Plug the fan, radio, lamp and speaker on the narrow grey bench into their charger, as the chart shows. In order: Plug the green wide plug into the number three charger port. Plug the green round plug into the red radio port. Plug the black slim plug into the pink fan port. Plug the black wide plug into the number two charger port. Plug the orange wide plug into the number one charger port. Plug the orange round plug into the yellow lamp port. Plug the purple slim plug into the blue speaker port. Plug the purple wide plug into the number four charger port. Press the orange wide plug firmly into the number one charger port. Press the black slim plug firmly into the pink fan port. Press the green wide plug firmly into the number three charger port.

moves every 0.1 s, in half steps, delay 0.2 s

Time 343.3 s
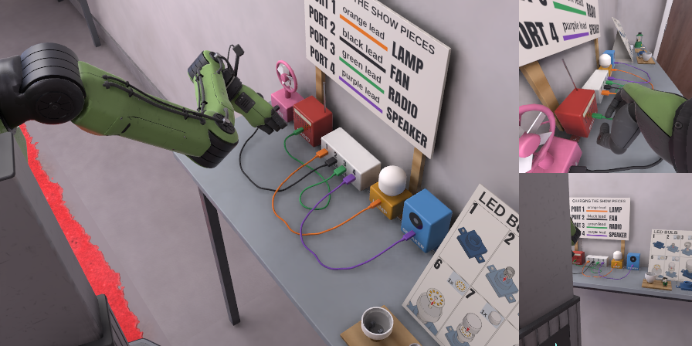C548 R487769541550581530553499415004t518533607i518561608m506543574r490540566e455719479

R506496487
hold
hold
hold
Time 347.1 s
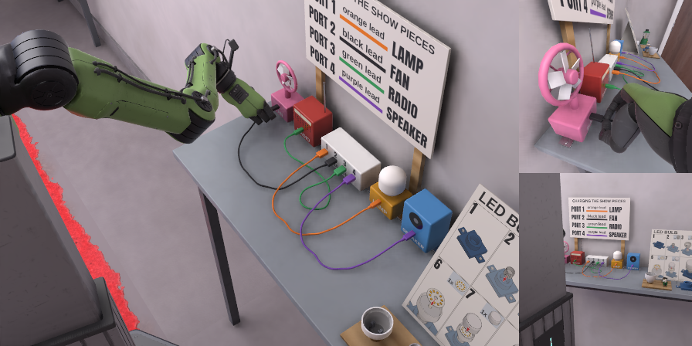C548 R485779549542587526554499416000t517539605i519553607m507543565r490541557e448720488

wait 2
R507498506502498499500t503516490i504484489r500501500
R500498500t501506497i501495495m500499504r500499504
R497498499502500499500t500493500i499509499r500497507
R497496497t500488502i498514500m500499509r500497507
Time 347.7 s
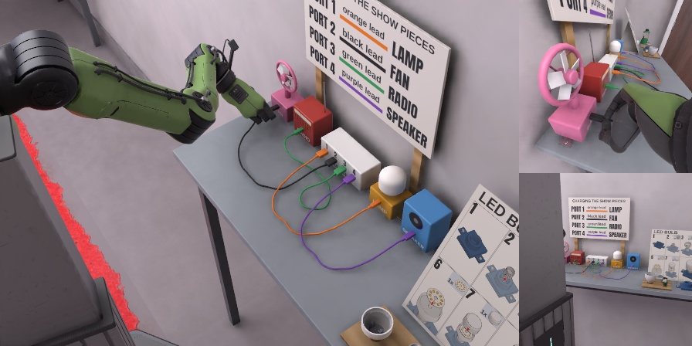C548 R485779549543586528555500416000t517539605i519553607m507544564r490543556e448720487

R494488496501500497500t500487502i498515501r500499506
R494482496t500491502i499509501r500501504
R493474494502500495500t500497500i500502501m499501502
R491466493504498494500i500499500r500500501
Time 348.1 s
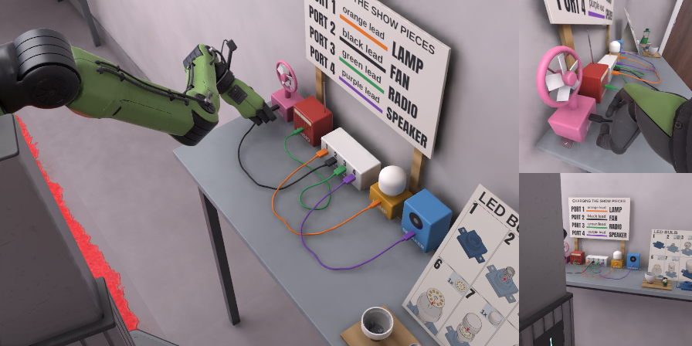C548 R485777549544585528555500416013t517528607i517568607m507543573r490540564e449720486

R485458491505490491500
R482452488505484491500m500500501
R478450483505478491500
R473452481503476492500
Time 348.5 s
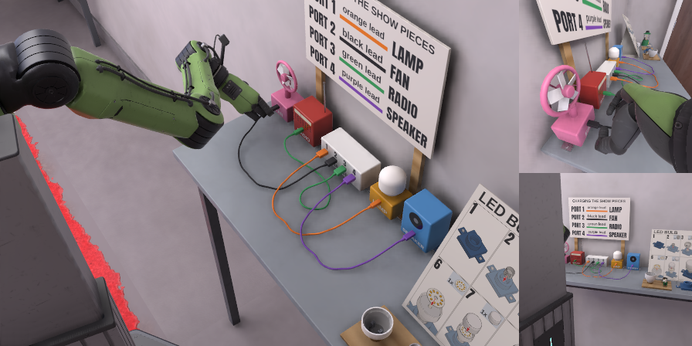C548 R482769547547582533559499419015t517526607i517568608m506544574r490540566e454719480

R470456480501478493500
R473464481500482496500
R482480488501490497500
hold
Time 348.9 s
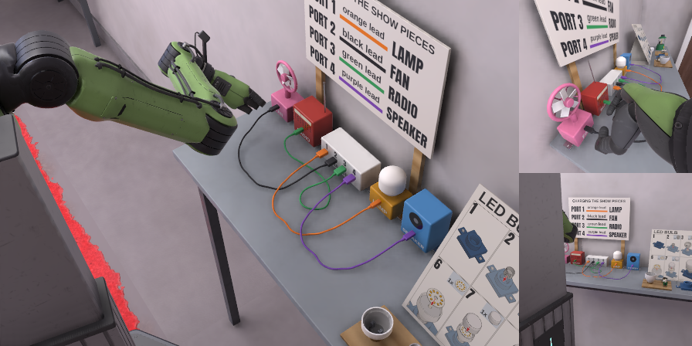C548 R476759543545578543571497430014t517526606i517568608m506543574r490540566e461715473

R500500500500500500500
hold
hold
hold
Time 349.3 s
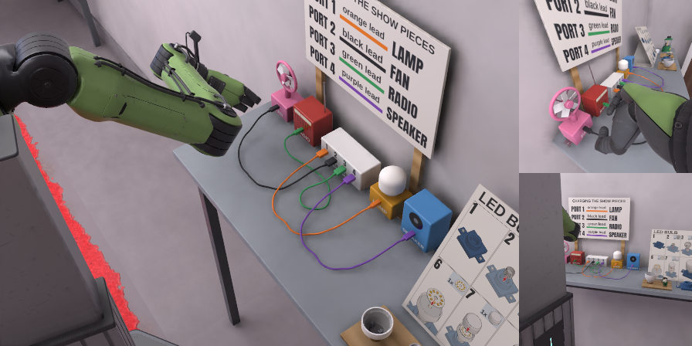C548 R475758543544578544573497432014t517526606i517568608m506543574r490540566e462715472

Rt500499501i500501502
Rt500494509i498508511
Rt500481517i497522517
Rt499470516i498530514
Rt500470508i500525505
Rt498479500i501513499
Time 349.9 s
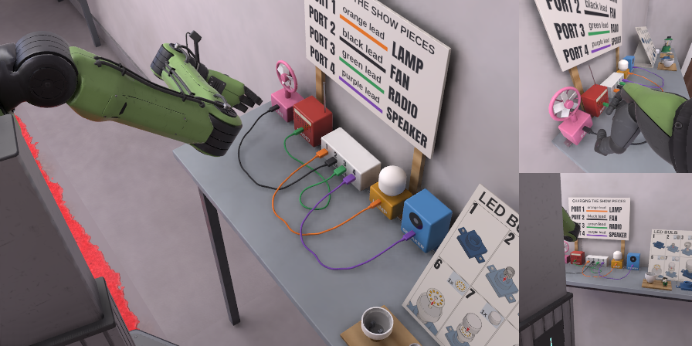C548 R475758543544578544573497432034t518515620i514584623m506544574r490540566e462715472

Ri501506498
hold
hold
R505502507t500510501i500495500
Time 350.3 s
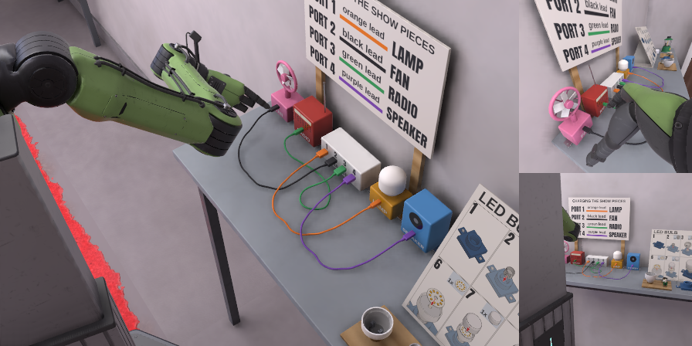C548 R475758543544578544573497432068t516489623i515600625m506544575r490540566e462715472

R512508513500502500500t500517501i500488500
R516514517501504502500i500490500
R518516518501504502500t500513500
R517512515501504502500t500514500i500492499
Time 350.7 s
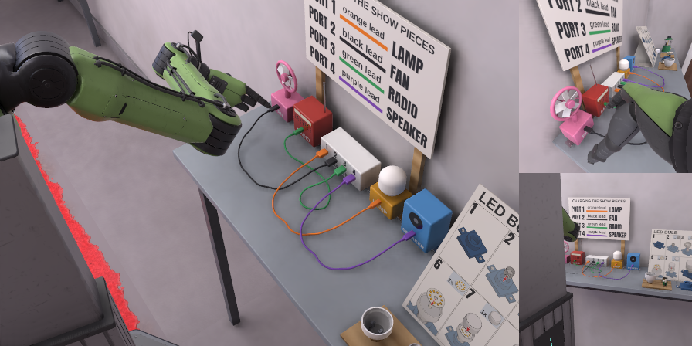C548 R477759544544578544572498431052t516500624i515592627m506544575r490540566e461715474

R511508511t500515500i500489500
R504506505t500512500i500488500
Rt500510500i500488500
Rt500508500i500488500
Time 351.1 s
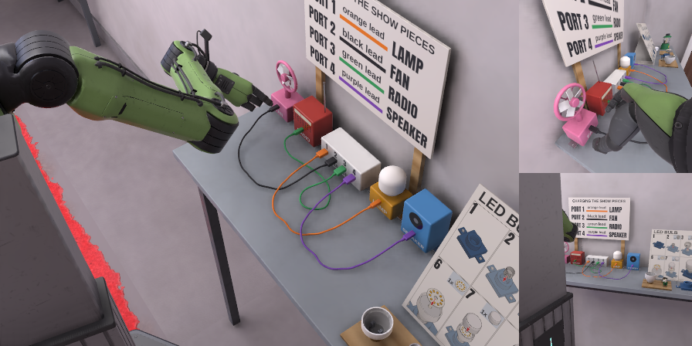C548 R480761547544579543571499429031t515517624i515582625m506544575r490540566e460716476

Rt500508500i500488500
Rt500509500i500488500
Rt500504499i500493499m500500499 B494500495
R500498500t500499500i500498500m501500500 B482500485
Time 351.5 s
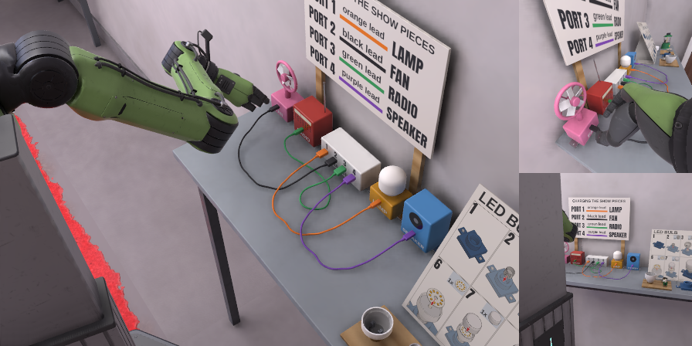C548 R480762547544579543571499429014t515526624i515568626m506544574r490540566e460716476

Rt500500499i500497499m501500500 B467501477
R506496489t501514496i502484495m500500498r500500498 B454501472
Rt500503500i500499500m499500500r499500500 B446501467
Rr500500501 B444501463
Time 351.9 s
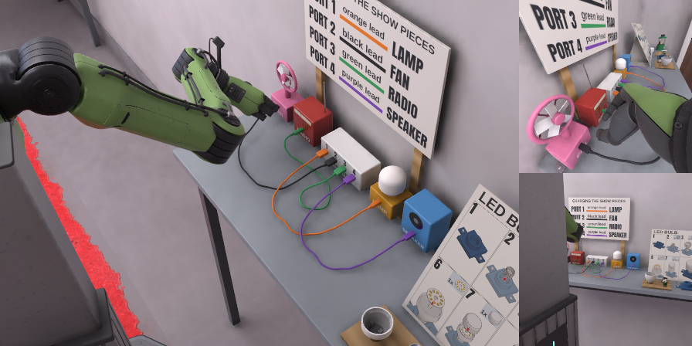C548 R491762530548579539566498425008t515529624i516561625m507543574r490540566e468716456

Rt500506498i501495498m500500499r500501500 B449500465
Rt500497501i500502501m500500501r500500501 B458500471
Rt501506498i501493498m500500499r500500499 B471499479
Rt499495502i498508502m500500501r500500501 B487499491
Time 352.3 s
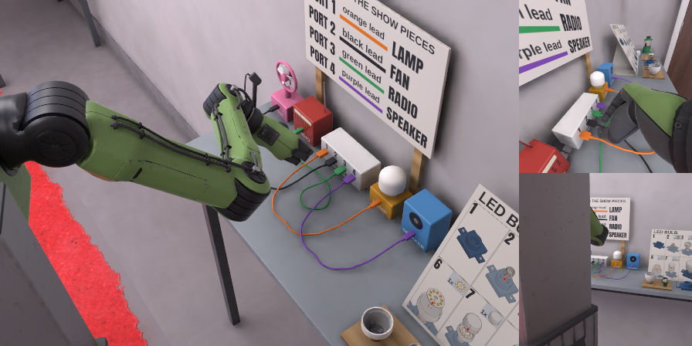C548 R510761492552578534557499418000t516537622i517555623m506544573r490540566e477716423

R496502508
Ri499507502
hold
R502498496
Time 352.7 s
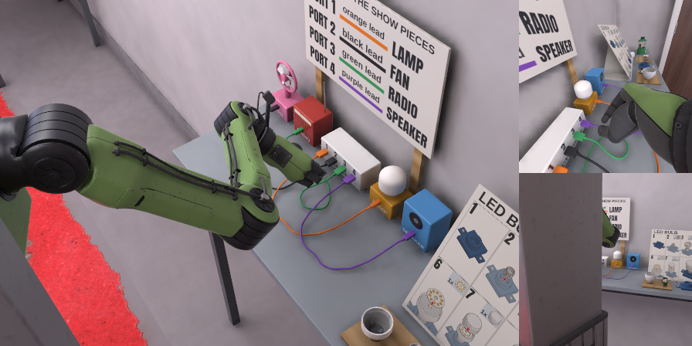C548 R512762485552579533555499416003t515534624i516560625m506544574r490540566e478716419

hold
hold
hold
hold
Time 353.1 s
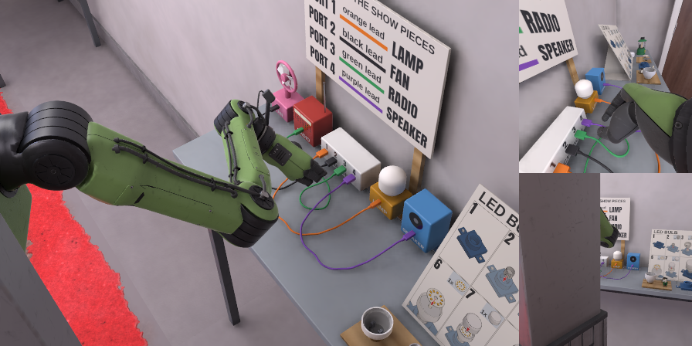C548 R513761484552579533554499416005t515533624i516561626m506544574r490540566e478716418

hold
R508508504499500503500 B500500500
R515518514496500505500
R519528521496500508500
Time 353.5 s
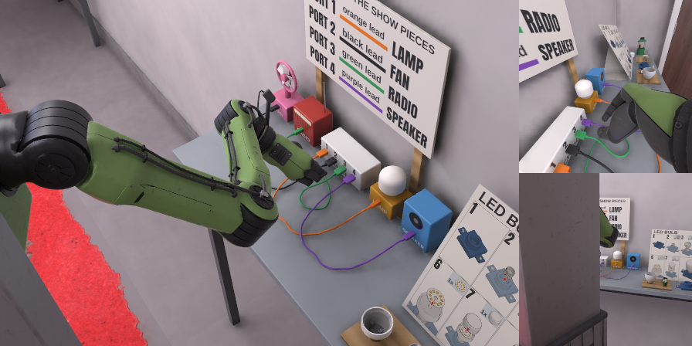C548 R513762484552579533554499416005t515533624i516561626m506544574r490540566e478716419

R521534524497500509500
R525538522495500511500
R522538519493500512500
R513534513494500509500
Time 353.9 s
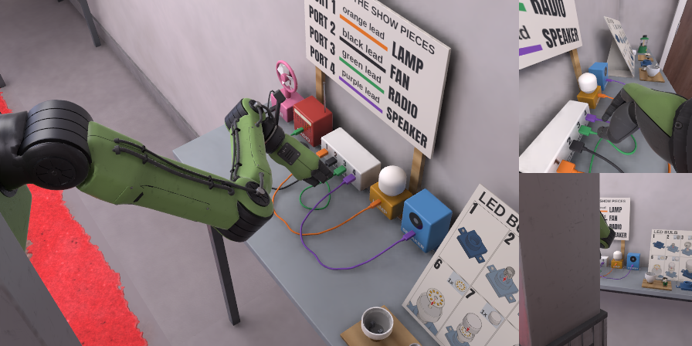C548 R518768489548583530554500416005t515533624i516561626m506544574r490540566e475718425

R506524505497498507500
R503512501
R500504500498500501500
hold
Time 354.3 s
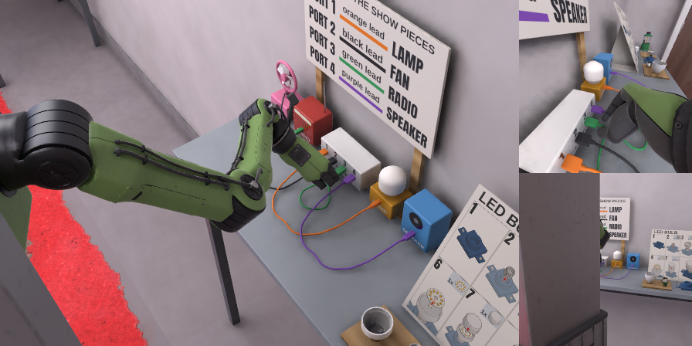C548 R520775491542587527555500416005t515533624i516561626m506544574r490540566e473719429

R498500501500500500500
hold
hold
R501498502t500504500i500495500
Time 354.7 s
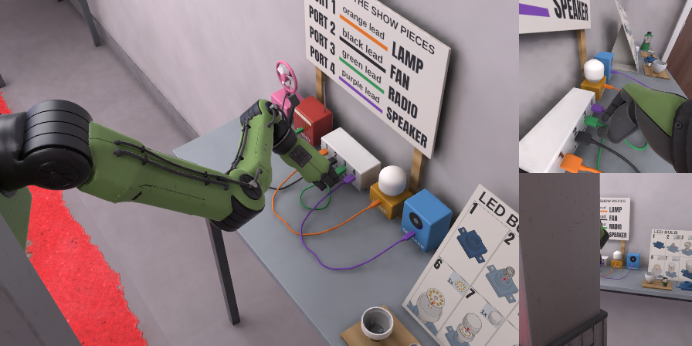C548 R520775491542587527555500416005t515533624i516561626m506544574r490540566e472719429

R502498503498500501500
R502498503t500504500i500494500
R501500502t500504500i501494500
R501500502i501494499
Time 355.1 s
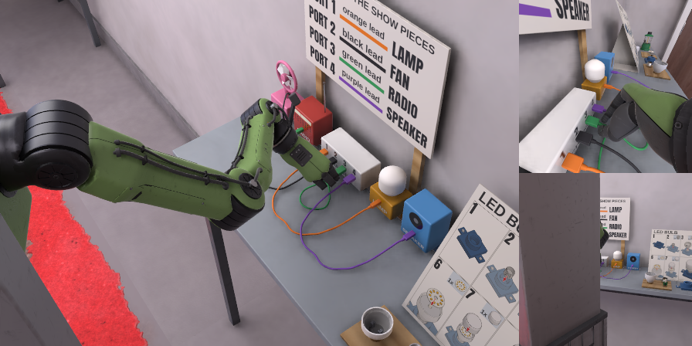C548 R521775491541587526555499416000t515536624i516557626m506544574r490540566e472719430

Rt500504500i500497499
R502498503t501505499i501492498r500500499
R503498505t502513495i503484494m500500497r500500497
R505498504t503520492i505476490
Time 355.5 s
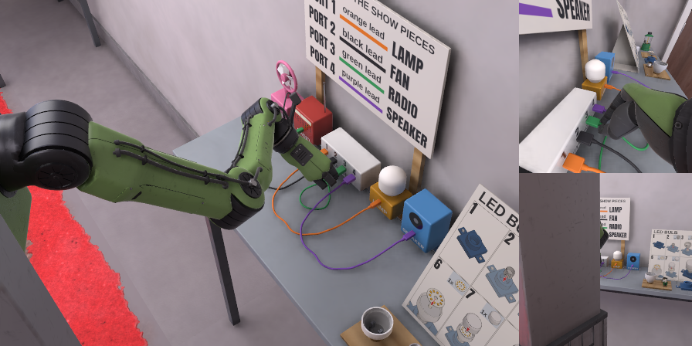C548 R521775492541587526555500416000t514538625i516555626m506544574r490540566e472718430

R506496505500500500500t503522491i505475489m500500497r500500497
R507496507m500500497r500500497
R508498509m500500497
R510498510501500502500m500500497r500500497
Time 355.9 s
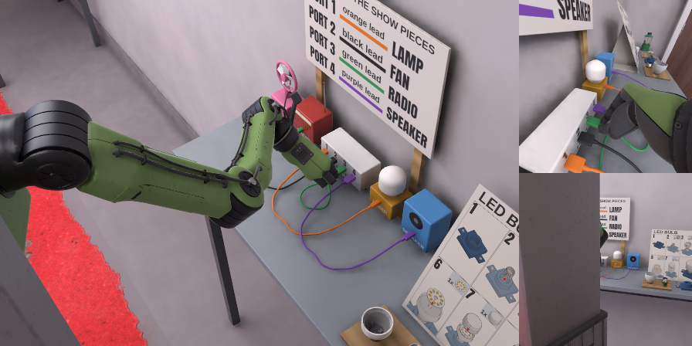C548 R521774492541588526554499416000t514539624i516553626m506544571r490541562e472718431

R510498510m500500497r500500497
hold
Rm500500497r500501497
hold
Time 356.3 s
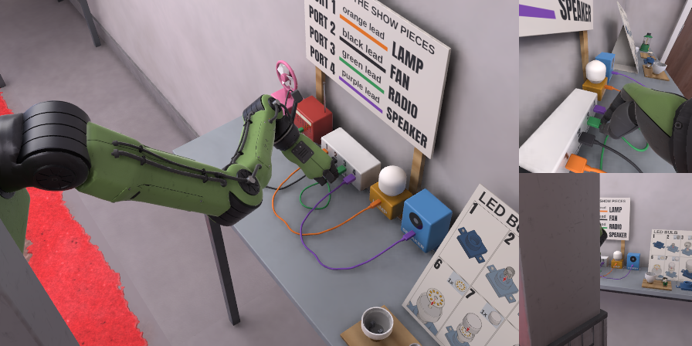C548 R521774492540588525554499416000t513540624i516554626m506544567r490541559e472718432

Rm500500497
Rm500501498r500501499
hold
R508500509t504520492m500501499r500501499
R502500503503498498500t504512495i503485494m500500502r500500502
R499500498t502495499i500503498m500499507r500499505
R498498497502498496500t502484500i499516499m500500508r500500507
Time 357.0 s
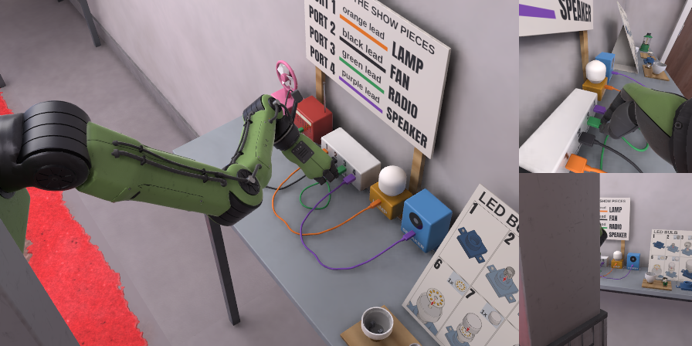C548 R521774492541588525554499416000t513540624i516554626m506545563r490543556e472718431

R496496498t501483500i498519499m500500506r500499506
R495490496502500496500t500485501i498519500r500499505
R494484495502500496500t500494500i499507500m500500502
R490474492503500493500i500500501m500500502r500499502
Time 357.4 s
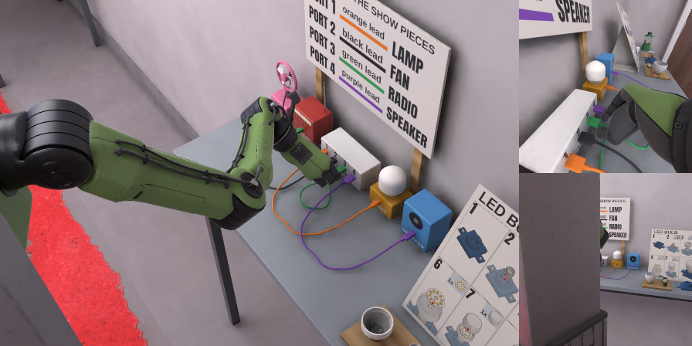C548 R520774492542587527555500416017t515525624i515569625m506544571r490541563e473718429

R487466492504500492500t500501500i500497500
R486460490503494491500i500498500
R484456487499488491500m500499501
R479454483496484491500
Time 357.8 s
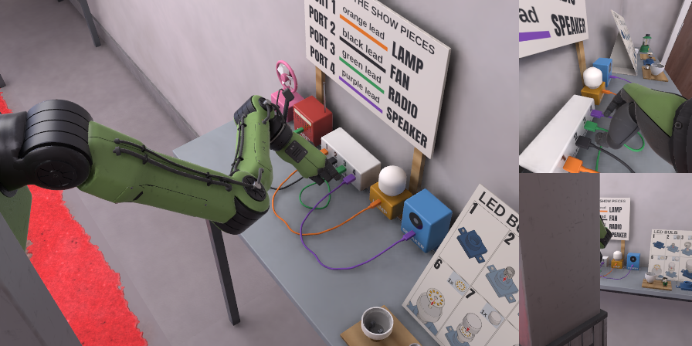C548 R518768490546583530555499417021t515522624i515572625m506544573r490540566e476717425

R476454482496484491500
R476460482497484492500
R475468485498486494500
R484480491498492497500
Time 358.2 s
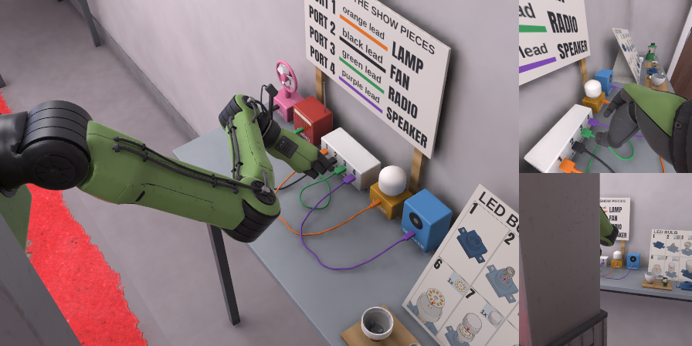C548 R514758487549581533564493424020t515522624i515572625m506543574r490540566e481713418

hold
R500500500
hold
hold
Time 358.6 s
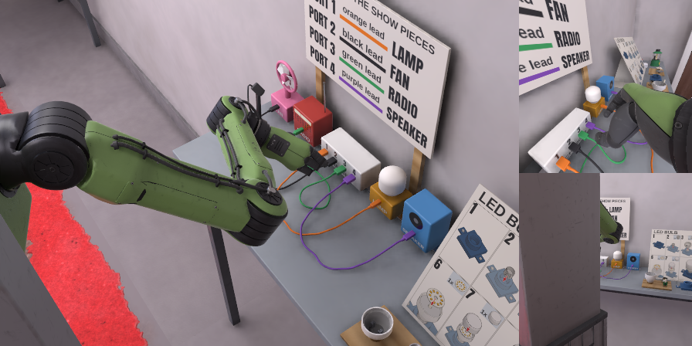C548 R511754485549580535568491427020t515522624i515572625m506543574r490540566e483711416

hold
hold
hold
hold
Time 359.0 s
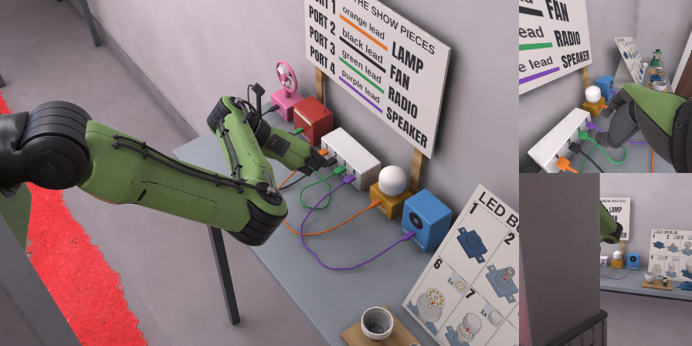C548 R511754485549580535568491427020t515522624i515572625m506543574r490540566e483712416

hold
hold
hold
hold
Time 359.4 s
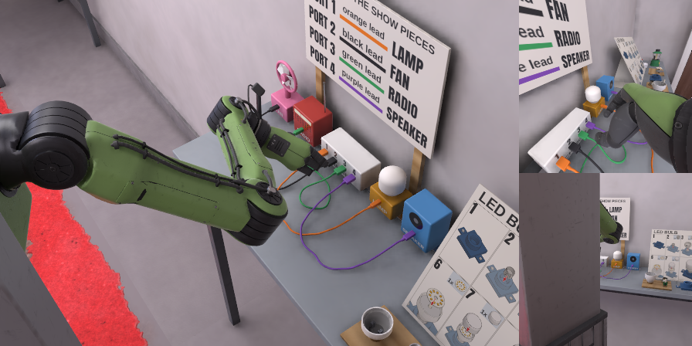C548 R511754485549580535568491427020t515522624i515572625m506543574r490540566e482712416

done
